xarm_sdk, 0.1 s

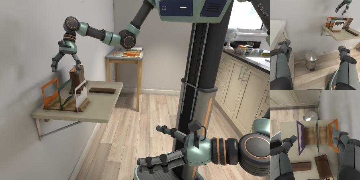R 590 -234 207, 26 33 -91, 85 -53 5, 101, tips 0 -61 145, 12 58 147, -12 58 147. L 427 363 146, 62 -74 -26, -75 -65 5, 126, tips 0 75 145, 12 -74 147, -12 -74 147. Base. Camera 641 666 469, -41 -82 -40, -90 44 3
right.set_servo_cartesian([589.9, -234.1, 206.8, 176.9, -24.4, 59.3])
right.set_gripper_position(682)
right.move_thumb(0.0, -60.5, 145.4)
right.move_index(11.5, 57.8, 146.5)
right.move_middle(-11.5, 57.8, 146.5)
left.set_servo_cartesian([427.4, 363.0, 145.8, 168.2, -74.9, -37.6])
left.set_gripper_position(850)
left.move_thumb(0.0, 75.1, 145.4)
left.move_index(11.5, -74.1, 146.5)
left.move_middle(-11.5, -74.1, 146.5)
base.move(0.0, 0.0, 0.0)

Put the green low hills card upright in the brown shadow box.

right.set_servo_cartesian([596.6, -246.0, 187.1, 179.2, -27.4, 58.8])
right.set_gripper_position(576)
right.move_thumb(0.0, -54.5, 145.4)
right.move_index(11.5, 45.8, 146.5)
right.move_middle(-11.5, 45.8, 146.5)
left.set_servo_cartesian([427.3, 362.7, 145.9, 168.5, -74.9, -37.9])
base.move(-0.1, -0.1, 0.0)
